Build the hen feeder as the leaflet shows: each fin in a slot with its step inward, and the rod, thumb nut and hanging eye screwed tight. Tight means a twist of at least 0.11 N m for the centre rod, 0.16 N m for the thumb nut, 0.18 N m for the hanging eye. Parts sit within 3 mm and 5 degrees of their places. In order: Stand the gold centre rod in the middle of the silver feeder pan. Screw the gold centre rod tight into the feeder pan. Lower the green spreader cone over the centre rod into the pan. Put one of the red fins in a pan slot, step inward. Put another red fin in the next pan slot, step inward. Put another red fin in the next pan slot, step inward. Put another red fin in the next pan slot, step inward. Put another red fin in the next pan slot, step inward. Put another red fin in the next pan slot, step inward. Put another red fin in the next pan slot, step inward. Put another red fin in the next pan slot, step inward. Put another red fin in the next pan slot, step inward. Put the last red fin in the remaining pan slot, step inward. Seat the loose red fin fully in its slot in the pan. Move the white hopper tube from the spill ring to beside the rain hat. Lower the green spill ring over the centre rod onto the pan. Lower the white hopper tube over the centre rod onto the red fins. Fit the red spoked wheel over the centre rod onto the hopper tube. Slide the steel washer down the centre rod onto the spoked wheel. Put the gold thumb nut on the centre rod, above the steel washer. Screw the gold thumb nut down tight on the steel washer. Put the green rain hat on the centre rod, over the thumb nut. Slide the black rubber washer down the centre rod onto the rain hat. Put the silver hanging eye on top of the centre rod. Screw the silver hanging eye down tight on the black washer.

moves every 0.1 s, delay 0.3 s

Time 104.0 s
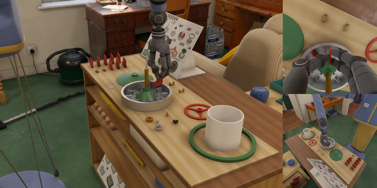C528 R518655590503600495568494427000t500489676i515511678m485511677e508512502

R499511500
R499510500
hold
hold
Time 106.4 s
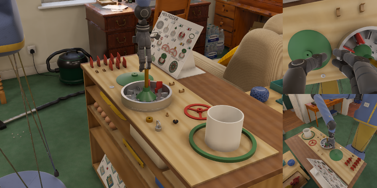C528 R498653615500600497515497401013t500482677i515517678m485517678e510518523

R456501551502536500500
R455501551501537500500e489519552
R456500550501536499500e486501557
R459502547501533499500e484499555
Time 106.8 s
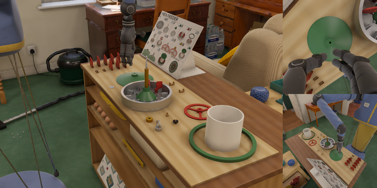C528 R482653634499600498469497405013t500481677i515517678m485517678e509526544

R464504540501529499500e485509544
R475504529501521500500e489514528
R485509517501512500500e493515516
R494506507501506500500e497507507
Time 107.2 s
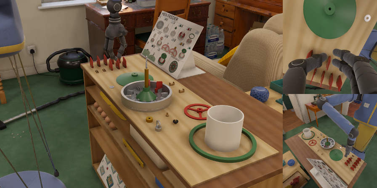C528 R462655658500600499422499437013t500481677i515517678m485517678e503529568

R497503502e499505502
hold
hold
hold
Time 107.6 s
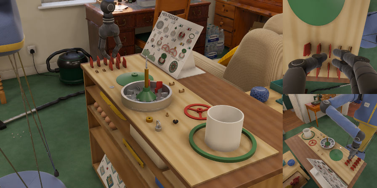C528 R455657666500600500411500455013t500481677i515517678m485517678e499533577

hold
R499508500500499500500
R499516500
R499520500
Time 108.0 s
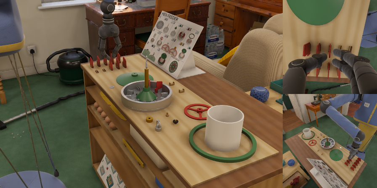C528 R455658666500600500410500456013t500481677i515517678m485517678e499534577

R500516501
R499509501
hold
R498499500
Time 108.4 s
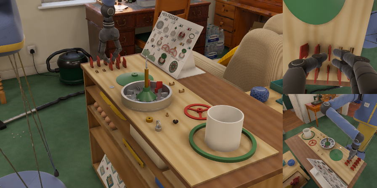C528 R455663666500600500411500455013t500481677i515517678m485517678e499538577

hold
hold
hold
Rt500506500i500495500m500496500
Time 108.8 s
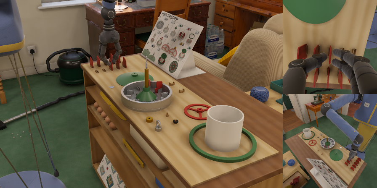C528 R455666666500600500411500455013t500481677i515517678m485517678e499539577

hold
R499499501500499500500t500506500i500494500m500496500
Rt500506500i500494500m500495500
R499499500i500494500
Rt500502499i500498499m500499500
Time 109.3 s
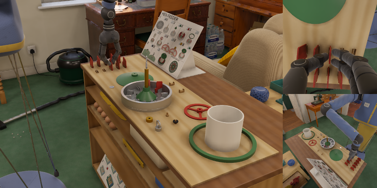C528 R455666666500600500411500455004t500486677i515513678m485513678e499539577

Rt500506497i500495497m500497498
Rt500510495i500492496m500494497
Rt500513494i500490495m500491496
R499497501i500490496
R499488500
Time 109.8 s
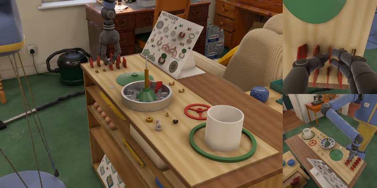C528 R455666666500600500411500454001t500488677i515511679m485512678e499539577

R499478500
R499469500e502476499
R500466499e501459504
R507470492499497500500e503459495
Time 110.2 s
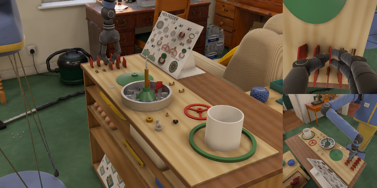C528 R455665666499600500411500454000t500489677i515511678m485511678e499538577

R516477482499492500500
R529485469499487501500
R538491460499483501500
R543494454499481501500
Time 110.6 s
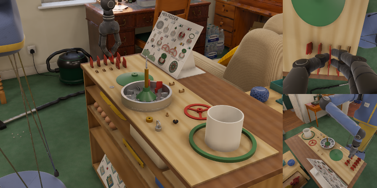C528 R457652665500600500412500453000t500489677i515511678m485511678e500524576

R544495452499480501500e512485448
R544495453499479501500e509484450
R544495453499479500500e507486450
R545495453499480500500e506492449
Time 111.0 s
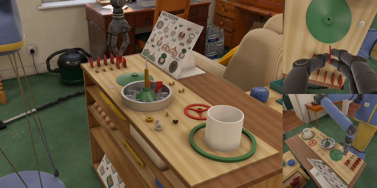C528 R472648649499600499425499434000t500489677i515511678m485511678e506517558

R544496453499480500500e505499448
R545496452498480500500e502495453
R544496452498480500500e500493456
R542495453498480500500e498489461
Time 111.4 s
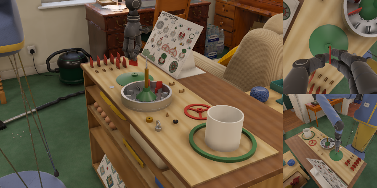C528 R490646629498600498448498415000t500489677i515510678m485511678e509511536

R541495452498480500500e497489461
R537497448499479500500e495490459
R532499445499480499500
R521505449499483499500
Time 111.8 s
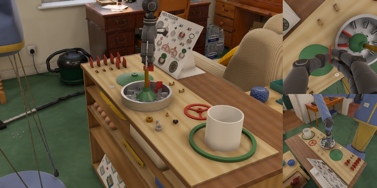C528 R509645608498600496475496403000t500489677i515510678m485511678e509508516

R511513458498486499500
R504518475499491500500e499515481
R500518489499496500500e501518491
R499511498e502514499
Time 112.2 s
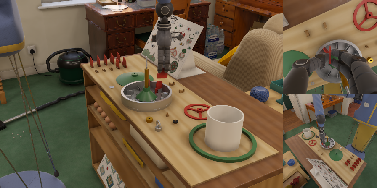C528 R523646585499600495503495400000t500489677i515510678m485511678e506504498

R498504500
hold
hold
R497502500502500500500
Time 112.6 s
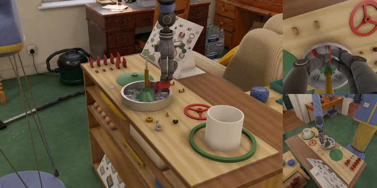C528 R524653578500600494512494401000t500489677i515510678m485511678e506510494

R497507501503500500500
R498511500
R499511501
R499511501
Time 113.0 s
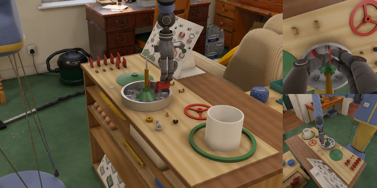C528 R524653578500600494512494401000t500489677i515510678m485511678e506510493

R499511501
R499511500e500516498
R499510500e500518496
Re500513497
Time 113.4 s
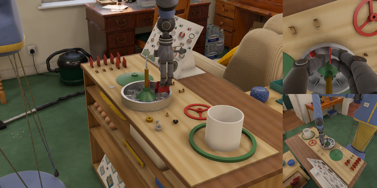C528 R524659578500600496512496401000t500489677i515510678m485511678e507514493

R499499501
R498500501500500500500
R498499501
Rt500508496i500492497m500493497
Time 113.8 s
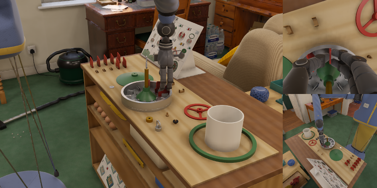C528 R524663578500600496512496401000t500489677i515510678m485511678e507519492

Rt500503499i500497499m500498499
Rt500499500i500501500m500501500
Rt500498500i500502500m500502500
R499497500t500497500i500503500m500503500
R499488500t500496500i500504500m500504500
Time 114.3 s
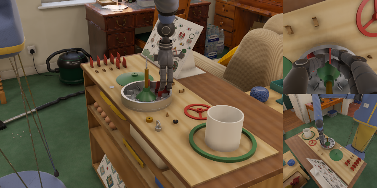C528 R524663578500600496512496401000t500489677i515511678m485512678e507519492

R499478501t500495500i500505500m500504500
R498473506500502500500i500503500m500502500
R497474514500504500500
R493483528500508500500
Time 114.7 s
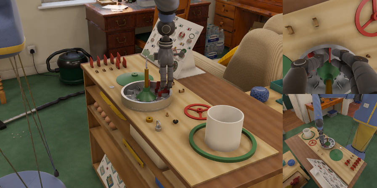C528 R524660578500600496512496401008t500485677i515515678m485515678e506518491

R489493542500513500500e507503535
R481499552500518500500e508507544
R472500557500520500500e507510548
R465501556501521500500e505514547
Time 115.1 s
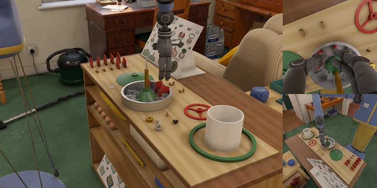C528 R522652586499600497503497400012t500482677i515517679m485517678e507514494

R462500554501521500500e504514543
R459499553501521500500e502514545
R458500553501521499500e500516548
R458502552501521499500e498517548
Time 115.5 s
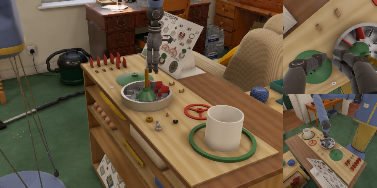C528 R511653609499600497474497404013t500482677i515517679m485517678e510517513

R458500553501521500500e496516549
R458500553501521500500e494515550
R458501553501521500500e492515551
R459500552501520499500
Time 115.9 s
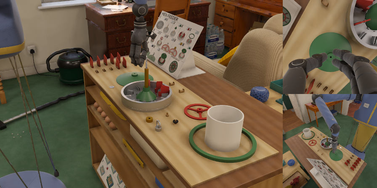C528 R494653632499600499446498416013t500482677i515517679m485517678e510523534

R459501551500520499500e486514554
R462501548500519499500e483498554
R466503543501517500500e484496548
R476505531501512500500
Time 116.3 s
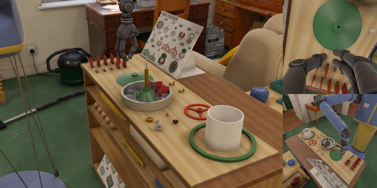C528 R477654654499600499423499436013t500482677i515517679m485517678e506528556

R485509517501507500500
R494505507
hold
R499499500500500500500
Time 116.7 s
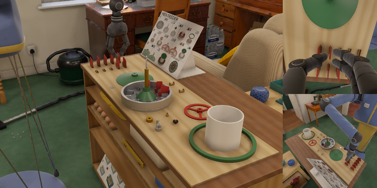C528 R466656670500600499411499454013t500482677i515517679m485517678e500529576

hold
R498500501
R499508500
R499517500
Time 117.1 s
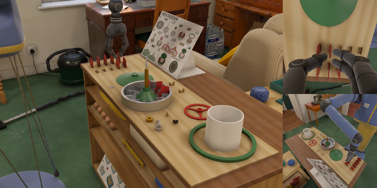C528 R465657671500600500410500455013t500482677i515517679m485517678e499531578

R499520500
R499516500
R499509500
hold
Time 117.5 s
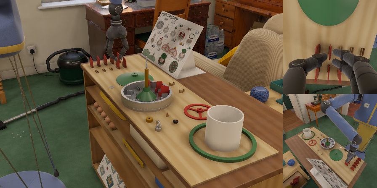C528 R465662671499600500411499455013t500482677i515517679m485517678e499533578

hold
hold
Rt500506500i500494500m500495500
hold
Rt500506500i500494500
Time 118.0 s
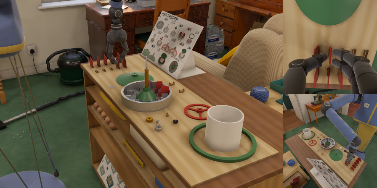C528 R465666671500600500411500455013t500482677i515517679m485517678e499537579

Rt500506500i500494499m500495500
Rt500501499i500498499m500495500
Rt500503498i500497498m500499499
Rt500507496i500494497m500496497
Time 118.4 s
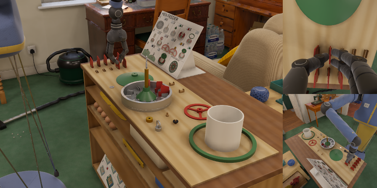C528 R465666671500600500411500455002t500487677i515512679m485513678e499537579

Rt500512495i500491497m500494497
Rt500513495i500490497m500492497
R499497501t500512495
R499489501t500511495i500490496
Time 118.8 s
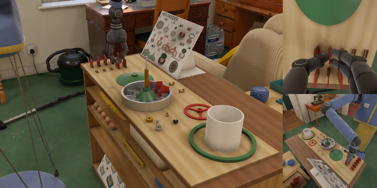C528 R465666671500600500411500455000t500488676i515510678m485511678e499537579

R498479500
R499470500
R500467498
R505470493500499500500
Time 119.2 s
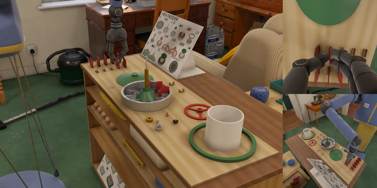C528 R465663671500600500410500455000t500489676i515510678m485511678e499536579

R511477483499497500500e507476483
R522485470499495500500e508465476
R530490460499493501500e511468464
R535494453499492501500e514481452
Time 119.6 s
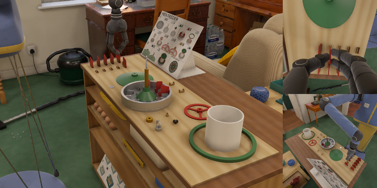C528 R466651669500600500411500455000t500489676i515510678m485511678e500528575

R537496450499491501500e514490447
R537495450499491501500e511491449
R537496450499492501500e509490448
R536496451499492500500e507497449
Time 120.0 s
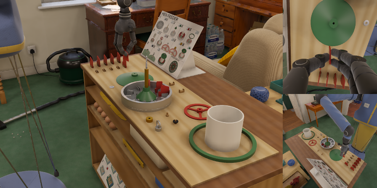C528 R480648651499600500416499445000t500489676i515510678m485511678e505516561

R536495451499491500500e506502447
R537496450498491501500e504501449
R537496450498492501500e501495454
R537497450499492500500e499494455
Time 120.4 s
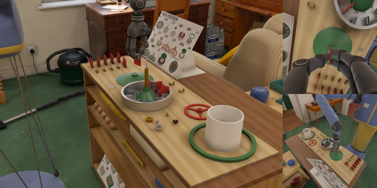C528 R493646633498600499423498437000t500489676i515510678m485511678e509512538

R537496451499492500500e498495455
R537495451499491500500e496494459
R535496451498491500500e495494462
R530496453498492500500e495497466
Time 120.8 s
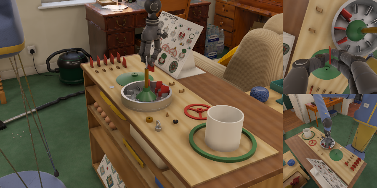C528 R511645608497600498433496426000t500489676i515510678m485511678e509510517

R523496456499493500500e494496466
R510499455499493500500
R498501454499494500500
R488506458499494499500
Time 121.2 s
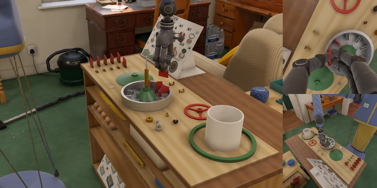C528 R525644587497600496442495419000t500489676i515510678m485511678e507508500

R483514466499495500500
R486518481499497500500
R493519493
R498511500e502506504
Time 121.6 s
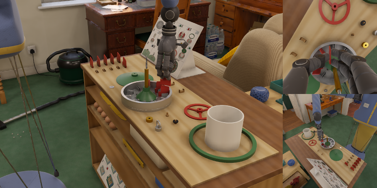C528 R524646569497600495450494413000t500489676i515510678m485511678e503507484

R498503501m500491496
R498498500
hold
hold
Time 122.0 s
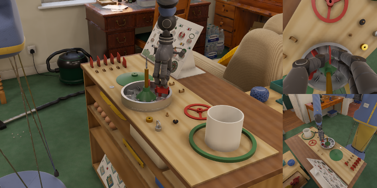C528 R522653566497600494452493413000t500489676i515510678m485511678e503511481

hold
R499503501
R499508501501501500500e500516493
R499511501e500522491
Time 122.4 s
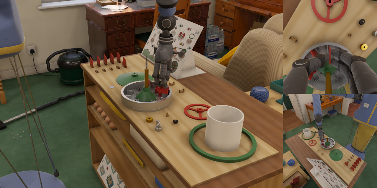C528 R522653565497600494451494413000t500489676i515510678m485511678e503510481

R499511499e500520493
R499511500
R499511501
R499510501
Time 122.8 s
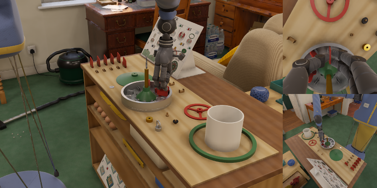C528 R522657566497600495451494413000t500489676i515510678m485511678e503515479

R499509501501501499500
R499505500
hold
hold
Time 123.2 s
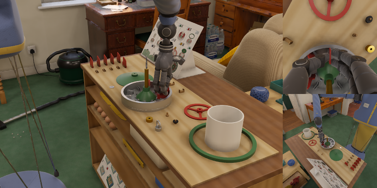C528 R522662565497600495451494413000t500489676i515510678m485511678e503520480

Rt500508497i500493497m500493497
R499499501499499500500t500503499i500497499m500498499
Rt500499500i500501500m500501500
R498497501500500500500t500498500i500502500m500502500
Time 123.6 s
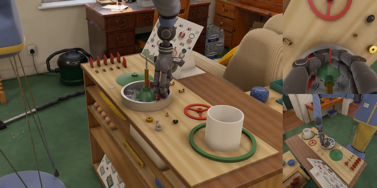C528 R522663565497600496450495414000t500489676i515510678m485511678e503521479

R498489500t500497500i500503500m500503500
R499479500t500496500i500504500m500504500
R501474504500501500500t500495500i500505500m500504500
R504474511m500502500
